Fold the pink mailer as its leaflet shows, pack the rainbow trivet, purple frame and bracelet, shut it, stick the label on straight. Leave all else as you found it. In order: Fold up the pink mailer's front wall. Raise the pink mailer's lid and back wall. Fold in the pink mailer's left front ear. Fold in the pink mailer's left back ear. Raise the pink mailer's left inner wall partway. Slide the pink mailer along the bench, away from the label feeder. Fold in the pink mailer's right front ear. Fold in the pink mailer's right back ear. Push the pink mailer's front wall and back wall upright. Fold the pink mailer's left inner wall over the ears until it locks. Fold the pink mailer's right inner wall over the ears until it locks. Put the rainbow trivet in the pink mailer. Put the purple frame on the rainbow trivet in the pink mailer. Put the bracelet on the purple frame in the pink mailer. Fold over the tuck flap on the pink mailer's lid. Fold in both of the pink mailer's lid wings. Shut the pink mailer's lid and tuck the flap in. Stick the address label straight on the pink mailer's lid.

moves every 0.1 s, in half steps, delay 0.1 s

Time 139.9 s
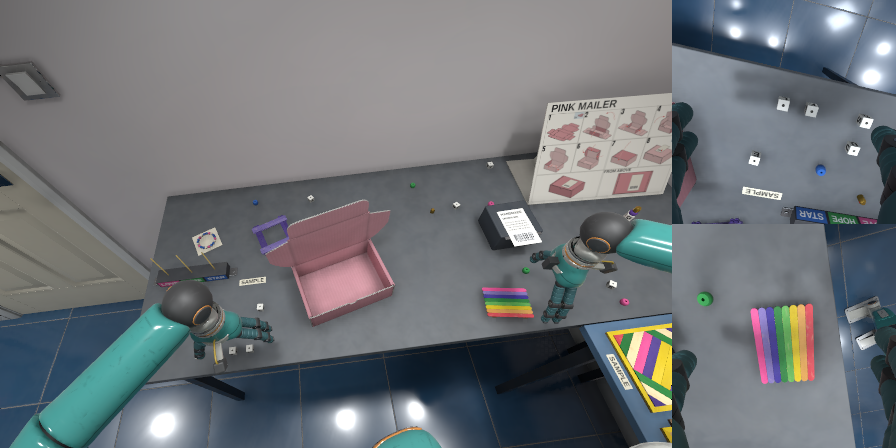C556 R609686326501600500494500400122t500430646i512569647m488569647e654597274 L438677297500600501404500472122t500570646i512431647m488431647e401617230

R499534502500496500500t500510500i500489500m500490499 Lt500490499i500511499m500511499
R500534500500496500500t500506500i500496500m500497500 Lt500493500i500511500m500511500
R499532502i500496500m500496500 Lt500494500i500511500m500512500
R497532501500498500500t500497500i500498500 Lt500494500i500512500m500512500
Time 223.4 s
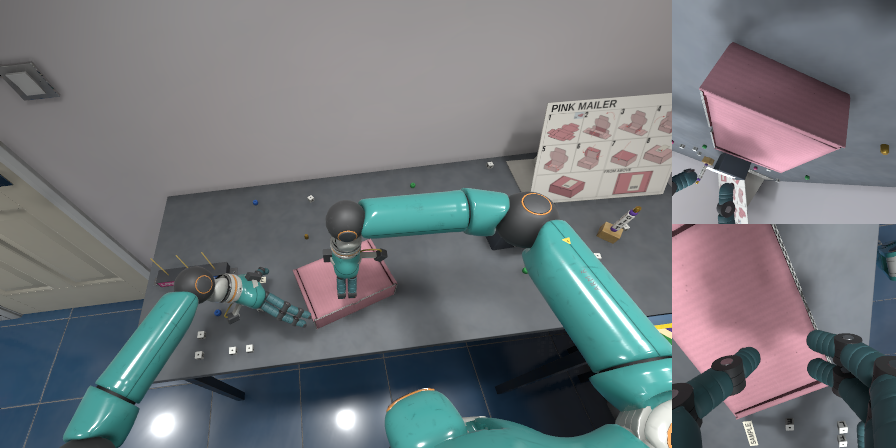C556 R498676330496600498500498400032t500475646i512523647m488524646e576616329 L461686328557579524436524573126t500593633i512408635m488408635e409630242

R580486543505560504500t500514496i500489497m500490497 L516476515469456525500t500489508i500512508m500512508
R580486543504560506500t500502500i500498500m500498500e584482500 L515476516469454525500t500487508i500511507m500511507
R581486541506560507500t500496502i500503501m500502501 L517478517469454525500t500489506i500510506m500510506
R581486541506560507500 L515478516470454527500t500489503i500511503m500511503
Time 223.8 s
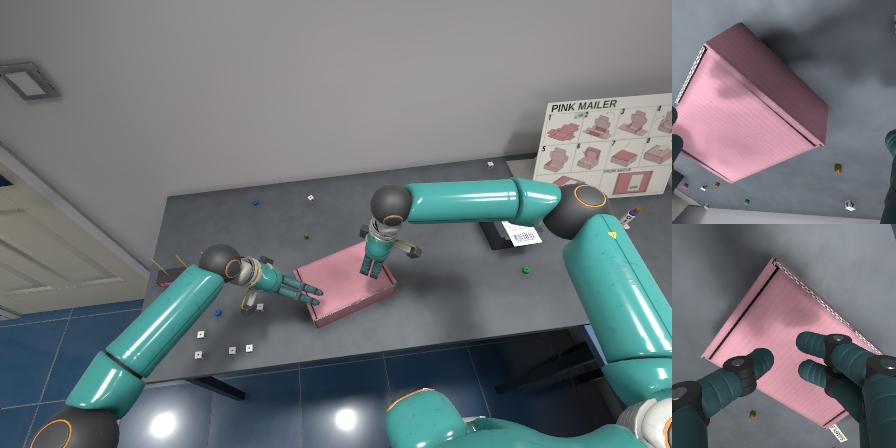C556 R517672341492599506451501413017t500484644i512517645m488518645e600612330 L464681332530594519410521537126t500579644i512422644m488422644e415617255

R582490538505560504500 L515478516470456527500t500492501i500511502m500511502
R583492536504560506500t500498500 L515478516472458524500i500513501m500512501
R582492531507558511500 L511486511482474514500i500512500m500512500
R583496525507558515500 Lt500496500i500511500m500511500
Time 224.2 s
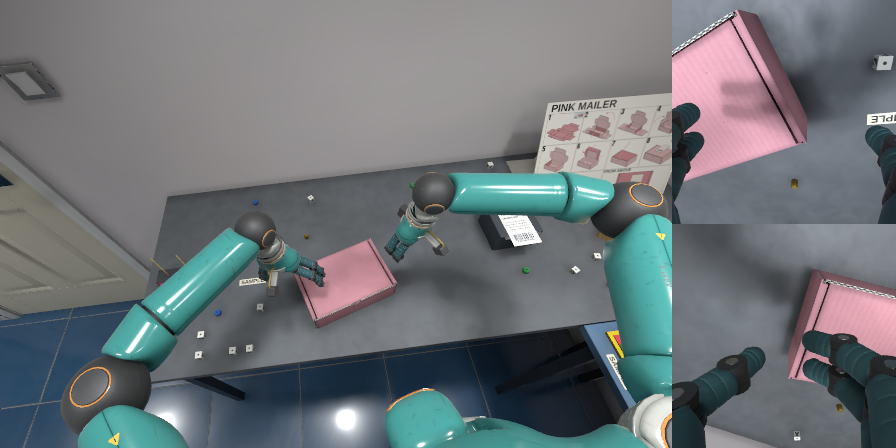C556 R533670348492599513421501439027t500477646i512521647m488521646e612611328 L466677335510599506401510507118t500569646i512434647m488434647e424612266

R583496519506556519500 Lt500491500i500511500m500511500
R583498517505554526500 Lt500490500i500511500m500511500
R587502514508554529500e596482438 Lt500490500i500511500m500511500
R588506510509552527500 Lt500492500i500511500m500511500
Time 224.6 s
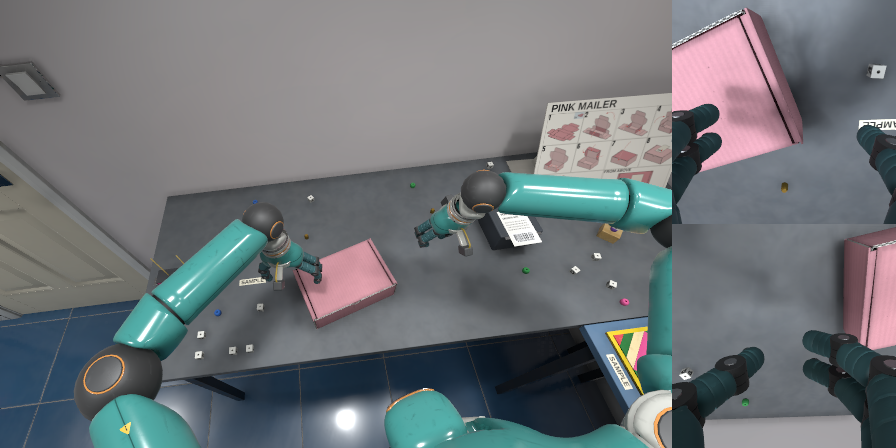C556 R551669354484596522403489477028t500477645i512521647m488521646e632610319 L466676335508600503400508503097t500561646i512447647m488447647e426611268

R587506507507552526500 Lt500492500i500512500m500511500
R586506505506552528500 Lt500491500i500512500m500512500
R586504505508554529500 Lt500491500i500512500m500512500
R586506505508554529500 Lt500490500i500512500m500512500
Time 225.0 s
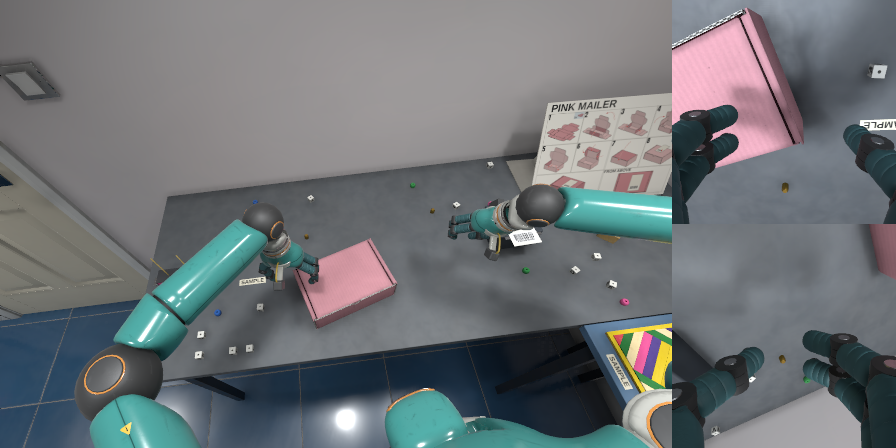C556 R572671356475589538408466519028t500477645i512522647m488521646e654603299 L467676335508600503400508503071t500550646i512462647m488462647e426611267

R585506507506552528500 Lt500490500i500505500m500510500
R587506507506552528500 Lt500491500i500505500m500506500
R585506507506554528500 Lt500489500i500504500m500504500
R584506504506554528500 Lt500488500
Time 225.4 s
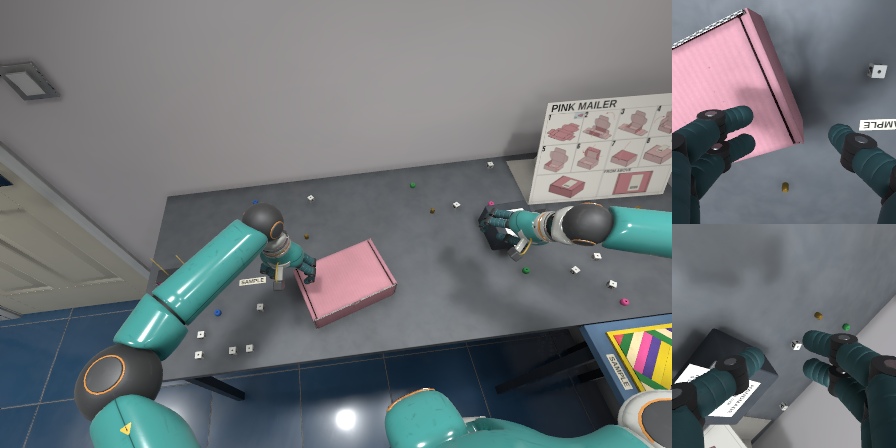C556 R588672358475583550428449547028t500477645i512522647m488521646e660596287 L467676335508600503400508503052t500540646i512470647m488472647e426611267

R585506507509554527500 Lt500497499i500503499m500503499
R585506507509554527500 Lt500489497i500510498m500509498
R583504506508554529500 Lt500497499i500502499m500501499
R579504506506550528500 Lt500490498i500506499m500505499
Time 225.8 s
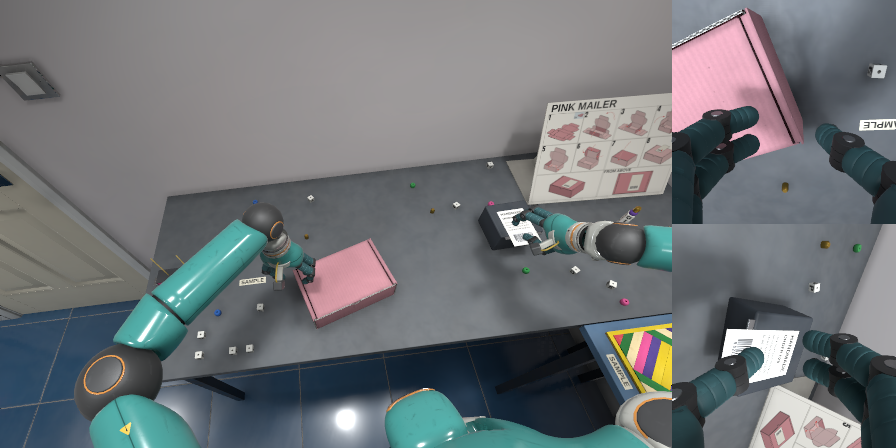C556 R607673360482575564463435566028t500477645i512522647m488521646e662589277 L467676335508600503400508503039t500531645i512475646m488476646e426611267

R550504504504532517500 Lt500500501i500496501m500496501
hold
Lm500496501
R497500501500500500500
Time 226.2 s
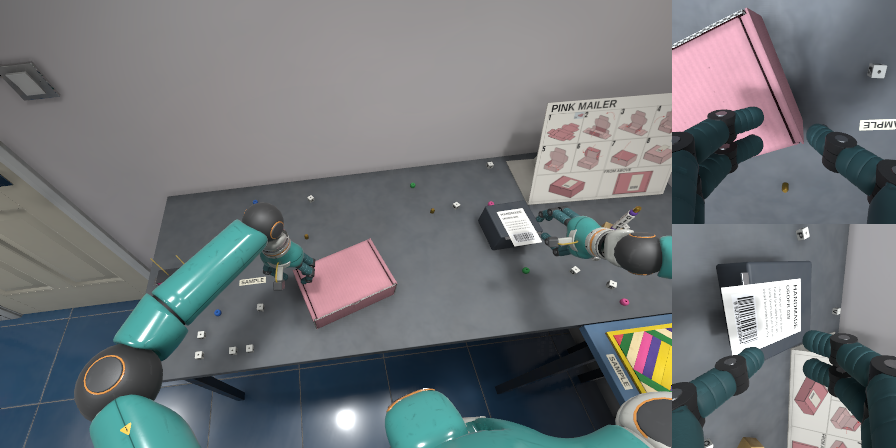C556 R618674361488571570488429570028t500477645i512522647m488521646e663587273 L467676335508600503400508503034t500526645i512476646m488476646e426611267

hold
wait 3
L502500501
hold
hold
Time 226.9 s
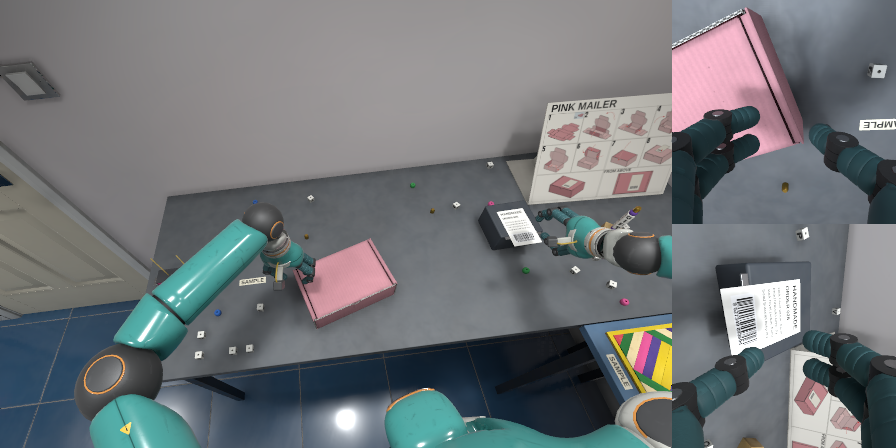C556 R618674361488571570488429570028t500477645i512522647m488521646e663587274 L467676335508600503400508503035t500527645i512475647m488474647e426611268

hold
R496536499
R493572497
R493586497
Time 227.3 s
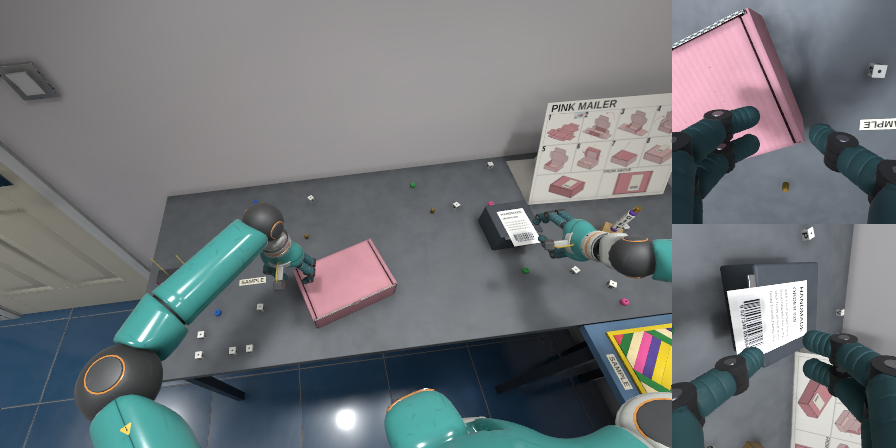C556 R617681361488571570488429570028t500477645i512522647m488522646e663591278 L467676335508600503400508503035t500527645i512475647m488474647e426612268

R494576500 L500500500
R494546504
R498518506
R498504510
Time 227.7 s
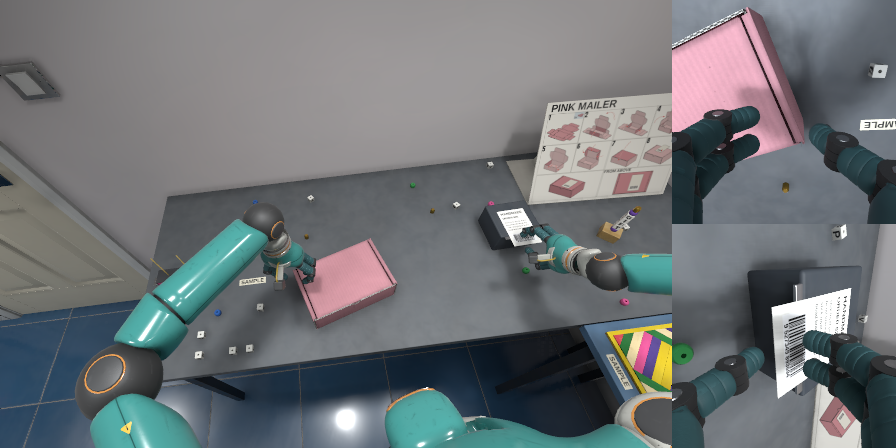C556 R616692361488571570489429570028t500477645i512522647m488522646e662598284 L467676335508600503400508503035t500527645i512475647m488474647e426611267

R498502510
R497502507
hold
hold
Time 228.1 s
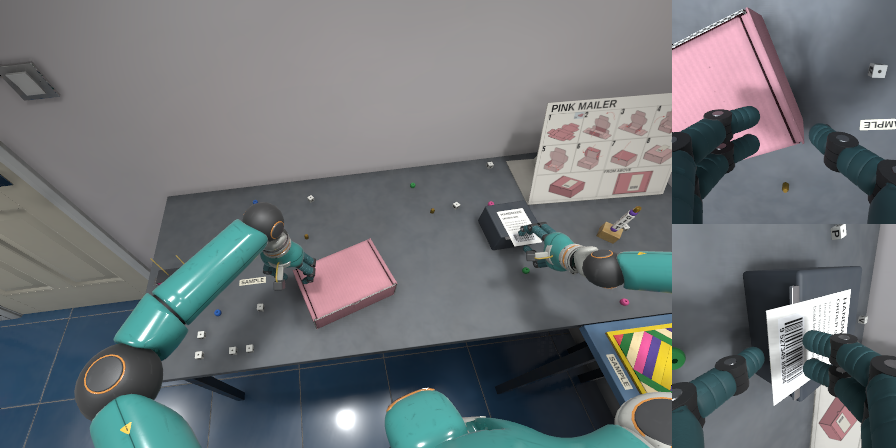C556 R615692363488571570489429570028t500477645i512522647m488522646e662599285 L467676335508600503400508503035t500527645i512475647m488474647e426611267

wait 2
Rt500504500i500495500m500496500
Rt500505500m500495500
Rt500505500i500494500
Rt500505500i500494500m500495500
Rt500505500i500494500m500495500
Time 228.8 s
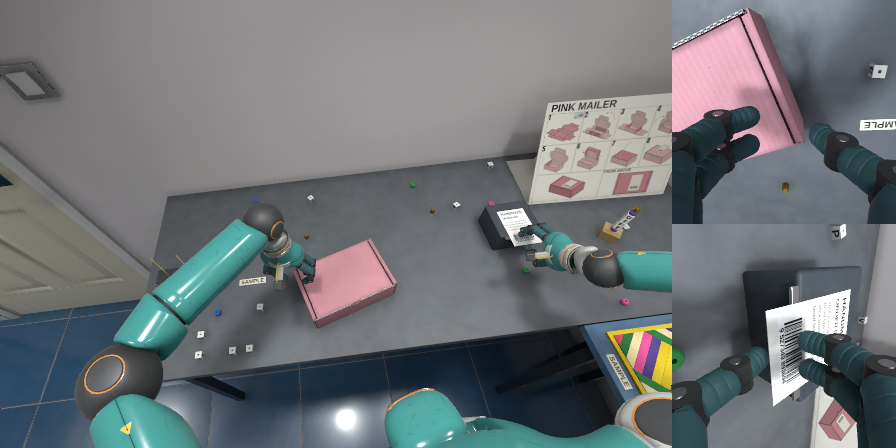C556 R615692363488571570489429570020t500481645i512517647m488518646e662599285 L467676335508600503400508503035t500527645i512475647m488474647e426611267

Rt500505500i500494500m500495500
Rt500505500i500494500m500495500
Rt500505500i500494500m500495500
Rt500505500i500497500m500495500
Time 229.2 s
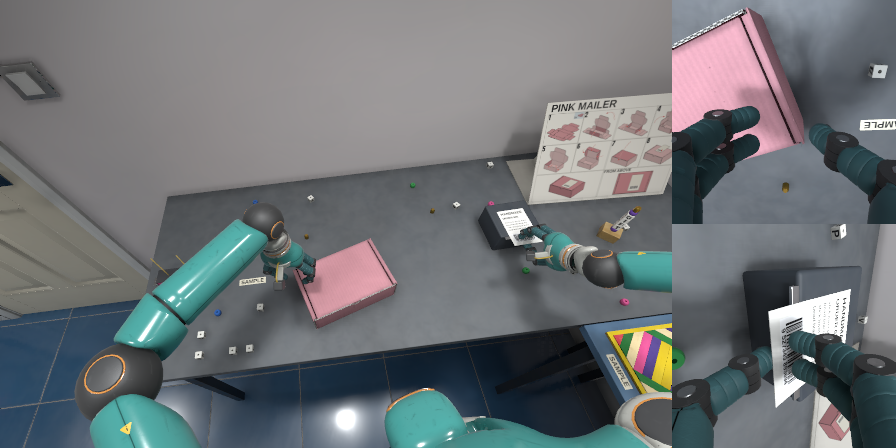C556 R615692363488571570489429570007t500487646i512511647m488512647e662599285 L467676335508600503400508503035t500527645i512475647m488474647e426611268

Rt500500499i500499499m500495500
Rt500499500m500498500 L500500500
Rt500504498i500494498m500498499
Rt500506498i500495499
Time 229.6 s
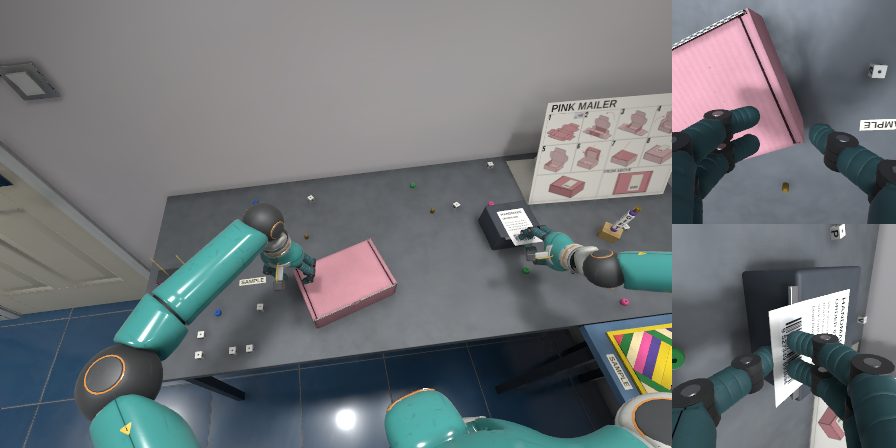C556 R615692363488571570489429570006t500487646i512510647m488509647e662599285 L467676335508600503400508503035t500527645i512475647m488474647e426611267

Ri500496499
Ri500495499m500498499
Rt500504499m500497499
hold
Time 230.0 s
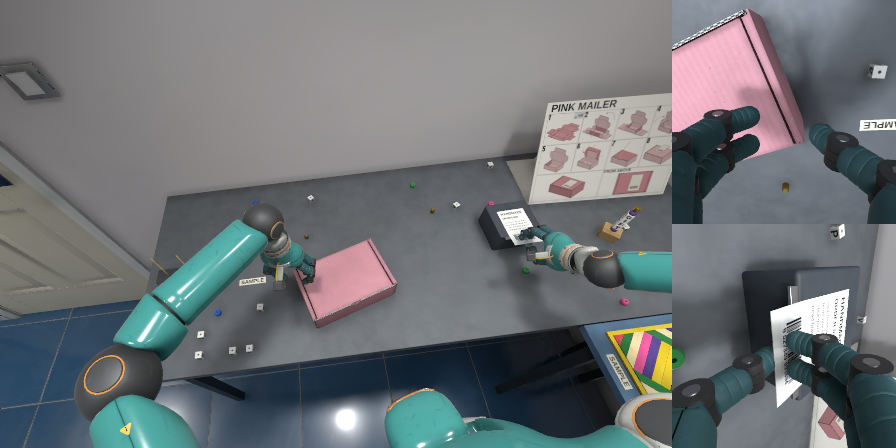C556 R615692363488570570489429569004t500489645i512509647m488509647e662599285 L467676335508600503400508503035t500527645i512475647m488474647e426611267

R501500503i500495498
R499488508m500498499
R499472515
R497462520
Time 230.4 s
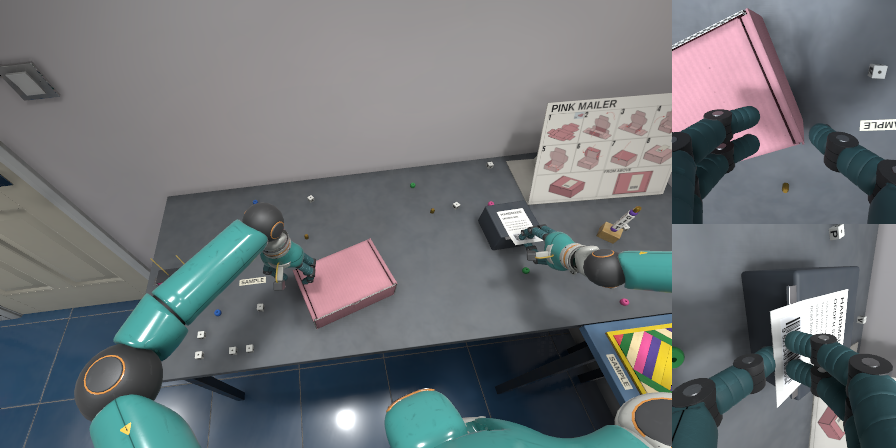C556 R615691363488571570489429570002t500489645i512508647m488508646e662598284 L467676335508600503400508503035t500527645i512475647m488474647e426612267

R496460522
R497456518
R497454518
R497454518
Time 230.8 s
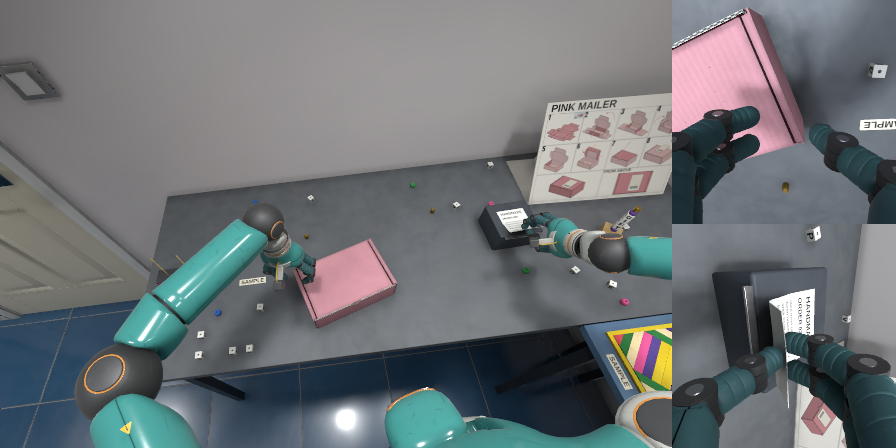C556 R615683367488571570488429570000t500491645i512506646m488507646e662595282 L467676335508600503400508503035t500527645i512475647m488474647e426611267

R496450516
R498434510
R499424504
R500448500
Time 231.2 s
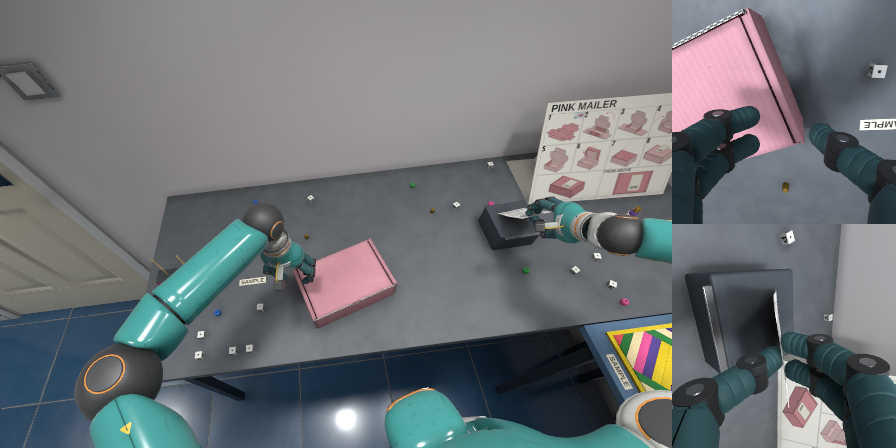C556 R614671370488571570488429570000t500491645i512506646m488507646e662591279 L467676335508600503400508503035t500527645i512475647m488474647e426611267

R500482500
hold
hold
hold
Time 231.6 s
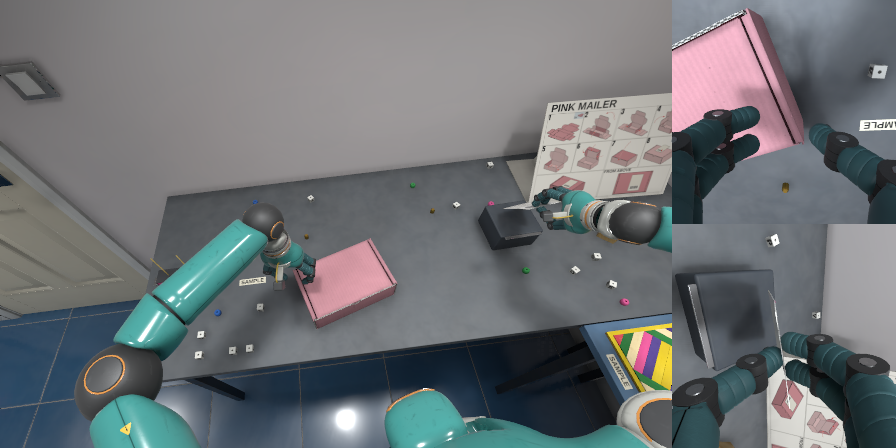C556 R614664370488571570488429570000t500491645i512506646m488508646e662589276 L467676335508600503400508503035t500527645i512475647m488474647e426611267

hold
R454502491500494500500
R410502483500490500500
R392502480502488501500
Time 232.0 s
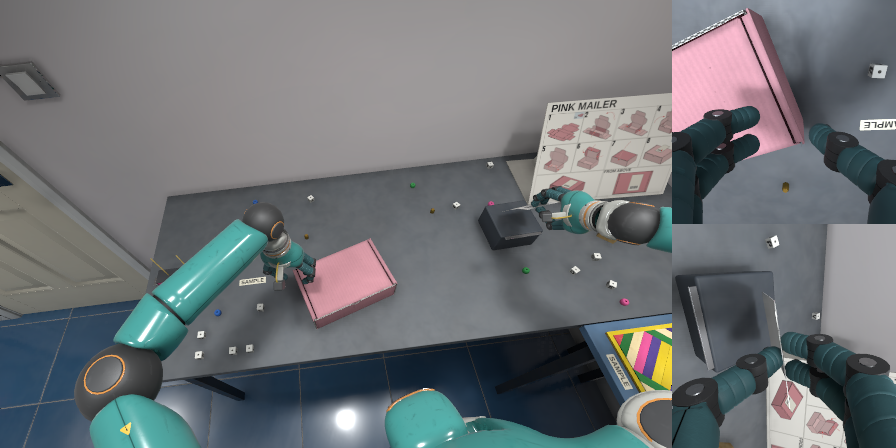C556 R611664370487571569487429570000t500491645i512506646m488508646e662589278 L467676335508600503400508503035t500527645i512475647m488474647e426611267

R392500480502488501500
R393500478499486502500e481532555
R395502479499486502500e472534562
R393502478502488501500e466538568
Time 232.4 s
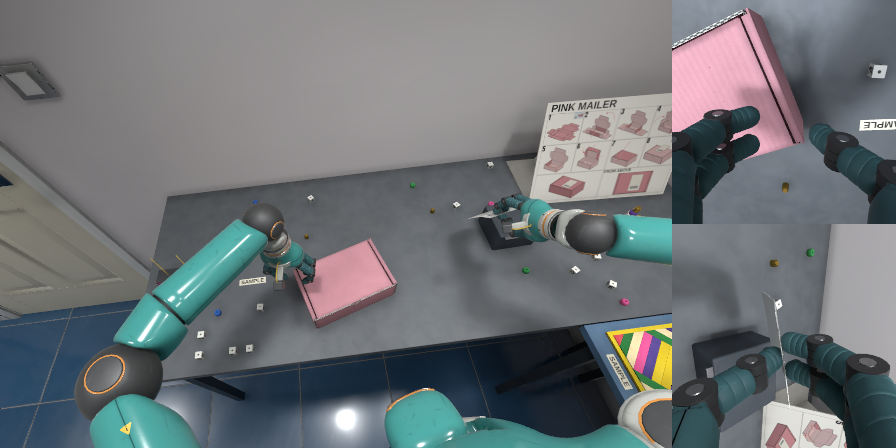C556 R584664364479570568480429567000t500491645i512506646m488508646e658598292 L467676335508600503400508503035t500527645i512475647m488474647e426611267

R393502478502488501500e458538570 Le500492500
R393504477500488500500
R393494478502488501500
R395510473500490500500
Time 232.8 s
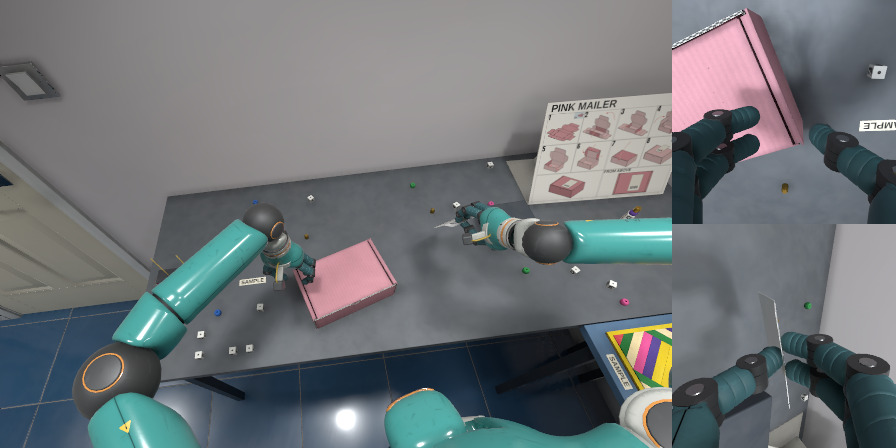C556 R561664359473569567474428564000t500491645i512506646m488508646e647607308 L467675335508600504400508503035t500527645i512475647m488474647e426610267

R395504473e420540570
R394504470501498503500e406536567
R396506469
R397508467502500501500
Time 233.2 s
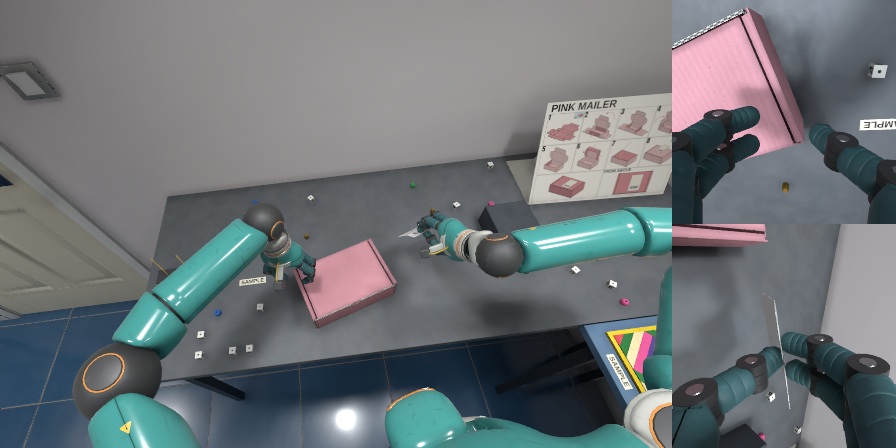C556 R541665354470569566472427563000t500491645i512506646m488508646e633614319 L467676335508600503400508503035t500527645i512475647m488474647e426610268

R397506467
R397508467502500501500e383526532
R395506467e380520523
R398508465502500501500e382520511
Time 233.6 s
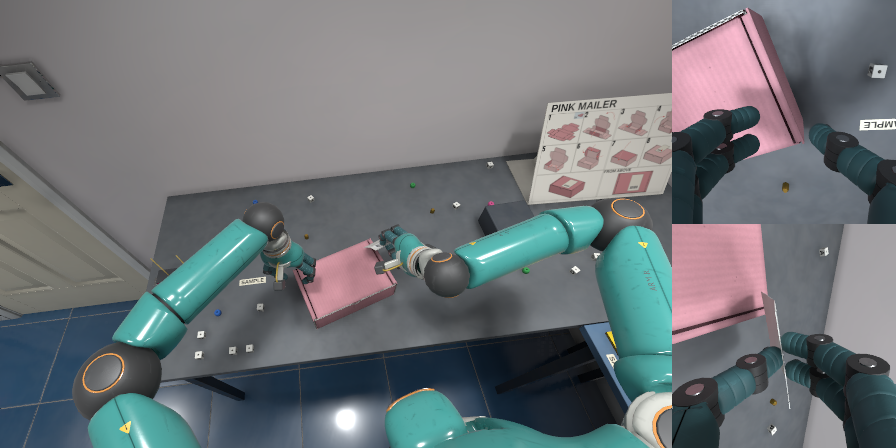C556 R516666345470568567473427562000t500491645i512506646m488508646e601622330 L467676335508600503400508503035t500527645i512475647m488474647e426610268

R405508468e394518503
R441504480
R479502492
hold
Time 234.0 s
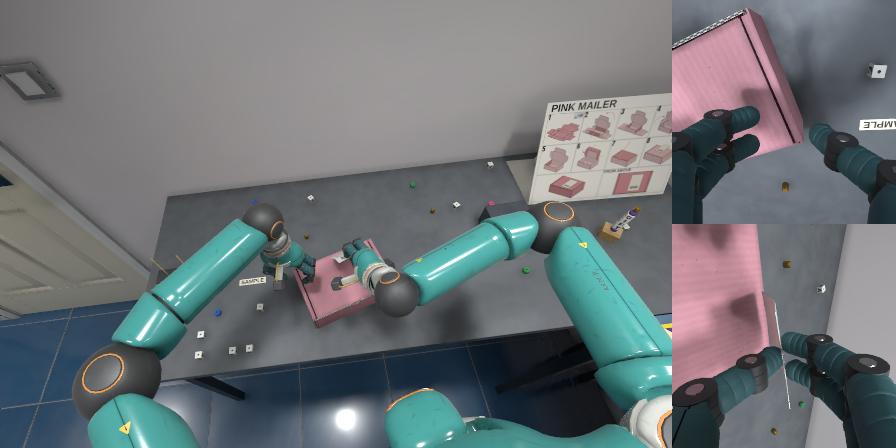C556 R499668340470567568473426562000t500491645i512506646m488508646e586625330 L467676335508600503400508503035t500527645i512475647m488474647e426611268

hold
hold
hold
R502504501499502504500
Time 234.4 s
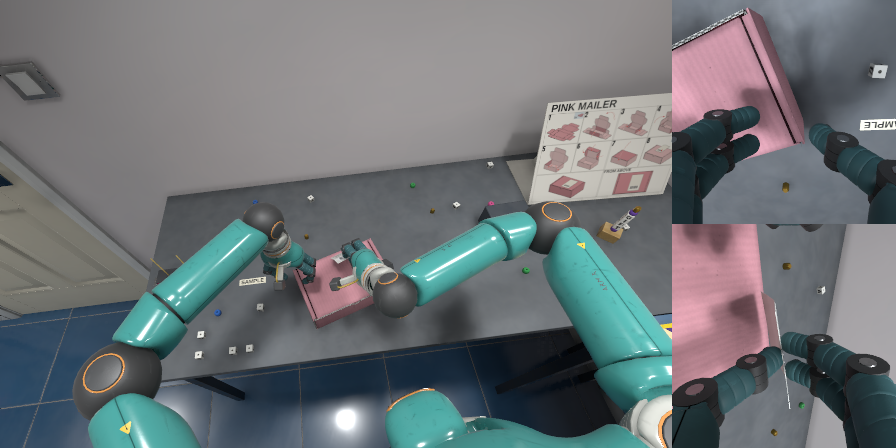C556 R499667340470567568473426562000t500491645i512506646m488508646e587625330 L467676335508600503400508503035t500527645i512475647m488474647e426610268

R501510503497504507500
R499512502496506509500
R499510502497506507500
R499510502
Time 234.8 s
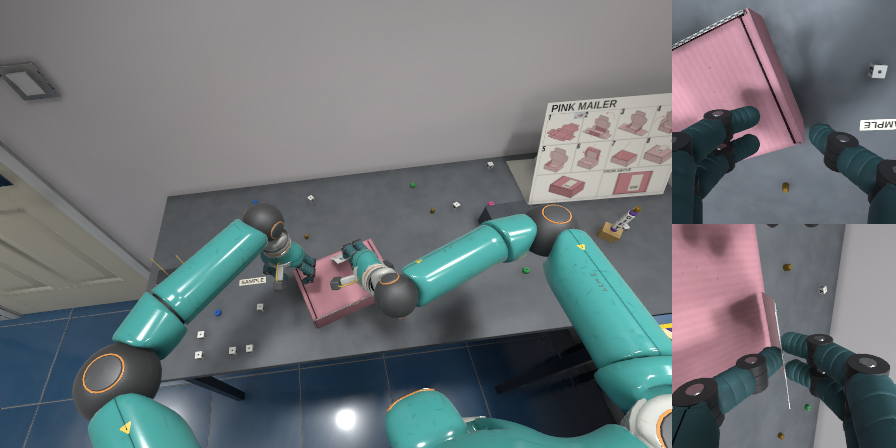C556 R499669340469567567479426564000t500491645i512506646m488508646e588628330 L467676335508600503400508503035t500527645i512475647m488474647e426610268

R500512500
R500512500
R501512498
R504514489
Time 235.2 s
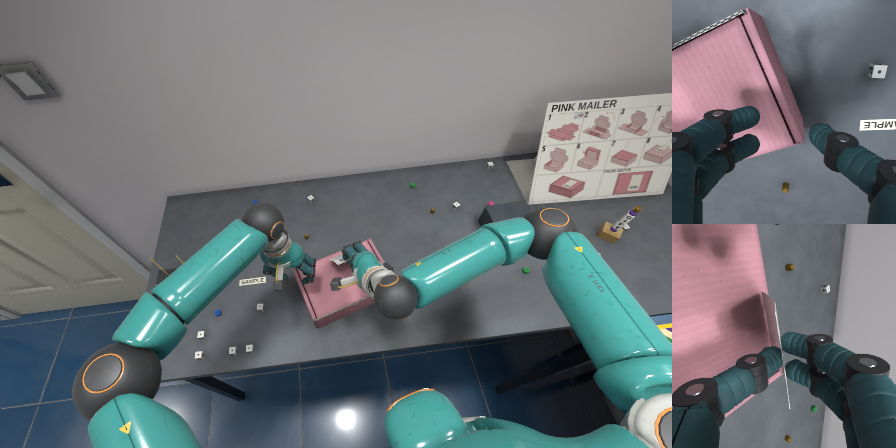C556 R499672340469567567480426564000t500491645i512506646m488508646e588629329 L467676335508600503400508503035t500527645i512475647m488474647e426610268

R510518480 L507500505500496500500
R511524476 L538504523497486503500
R511530476 L575506544494474504500
R510534478e501516496 L593508555492470505500
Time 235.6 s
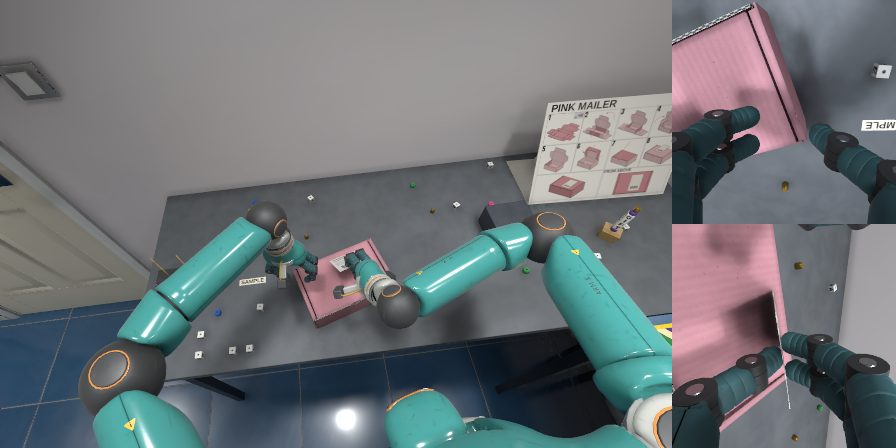C556 R501675337469567567480426564000t500491645i512506646m488508646e588632329 L470677337507600503400507498035t500527645i512475647m488474647e429611270

R508532484e501516496 L593510554491468507500
R505532487e501518496 L589512553492468505500
R504532489e501520496 L580520548492470505500
R502524494e501514496 L553530531497482503500
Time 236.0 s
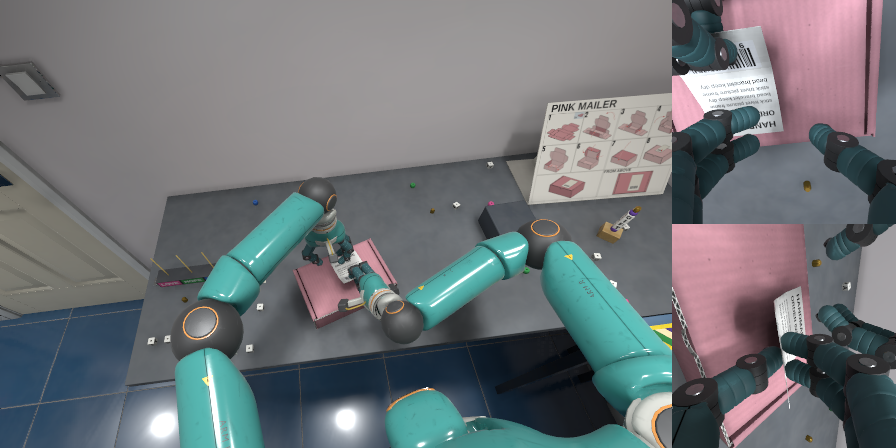C556 R503683333469567567480426564000t500491645i512506646m488508646e588636328 L490679348503600497403502474035t500527645i512475647m488474647e454614284

R501520496e501512496 L521544512
R499512497e501506498 L501540503
L497528501500500500500
L499518502
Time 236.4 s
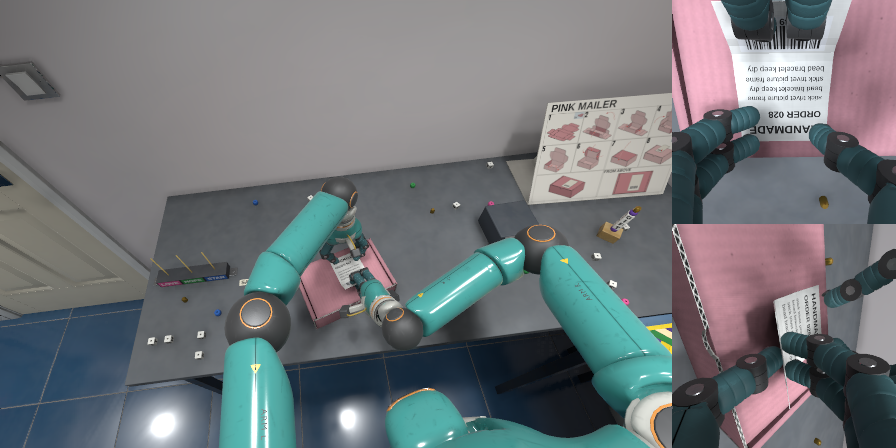C556 R503687332469567567480426564000t500491645i512506646m488508646e588639327 L497687352502600495406501467035t500527645i512475647m488474647e466619287

L500518500
L500518500
L498516499
L498516499
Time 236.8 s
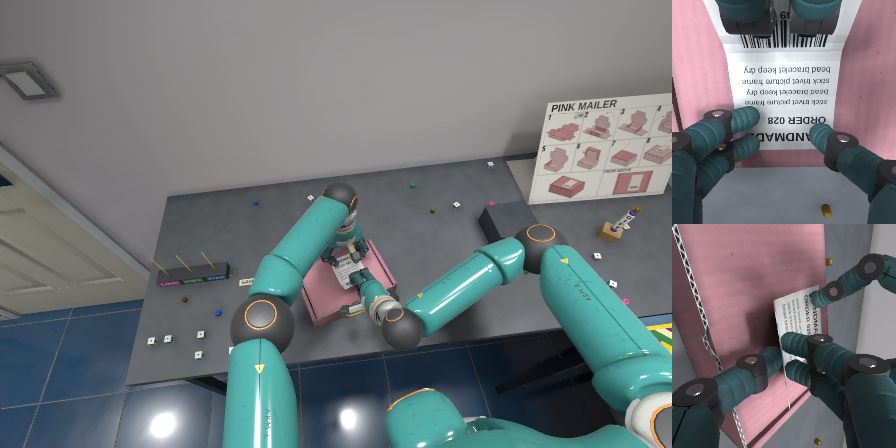C556 R503687332469567567480426564000t500491645i512506646m488508646e588638327 L497690353502600495406501467035t500527645i512475647m488475646e467621287

Lm500498501
hold
hold
Lm500498502
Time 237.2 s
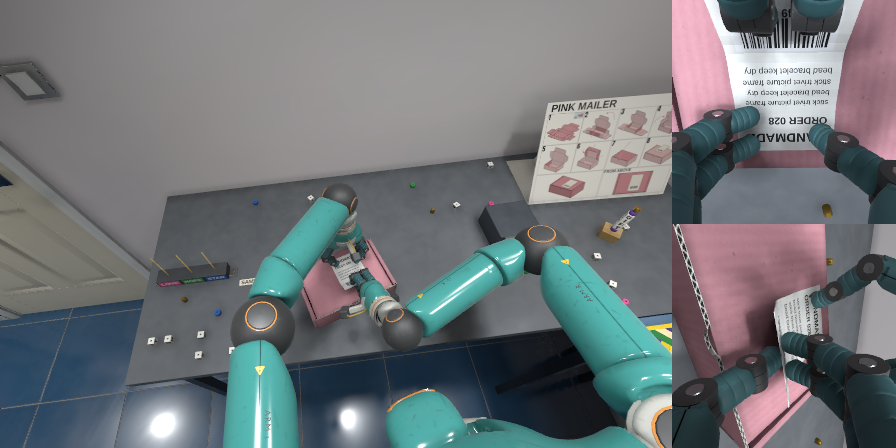C556 R503687332469567567480426564000t500491645i512506646m488508646e588639327 L497690353502600496406501467035t500527645i512475647m488475645e467621287

Lt500500501
R500496504 Lm500497502
R500496506
Lm500497502
